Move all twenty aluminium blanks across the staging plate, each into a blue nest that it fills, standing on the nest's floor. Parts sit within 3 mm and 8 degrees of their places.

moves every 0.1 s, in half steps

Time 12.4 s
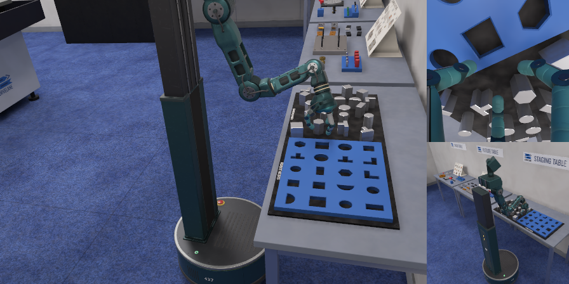C530 R596697604504599512464490593066t500458652i535520652m464521652e529659626

R436502586489438500500
R429500576487442502500
R427496563487448502500
R435494549489454500500
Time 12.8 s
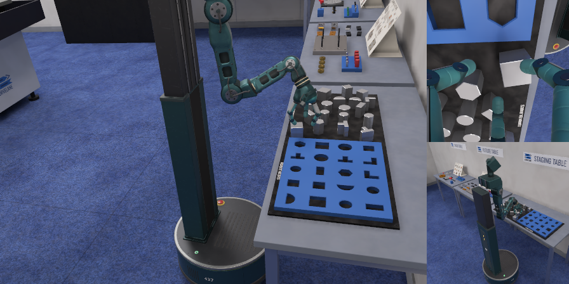C530 R581696619500600503429498571069t500457652i537521652m463521652e510663633

R454494530494468500500
R472496517497480500500
R487498507
hold
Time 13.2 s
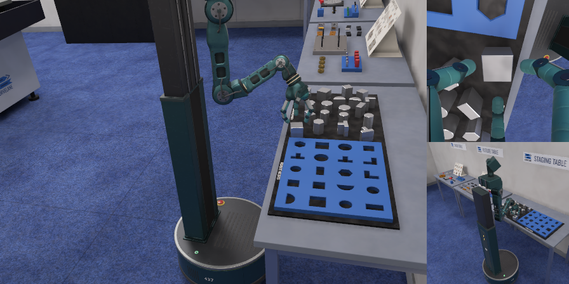C530 R575695622500600500420500561069t500457652i537521652m463521652e500663633

hold
R503512497
R501526496
R500538497
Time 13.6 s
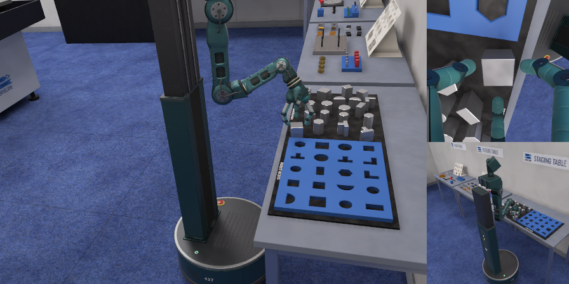C530 R576699622500600500421500561069t500457652i537521652m463521652e500663633

R500542500
R500536500
R500526500
hold
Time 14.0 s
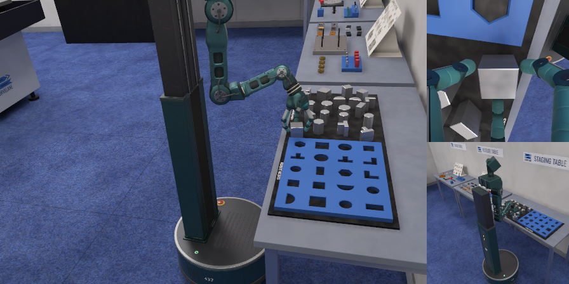C530 R576706622500600500421500561069t500457652i537521652m463521652e498663633

R500504500
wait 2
Rt500502500i498499500m502499500
Rt500508500i493496500m507496500
Rt500511500i490494500m510494500
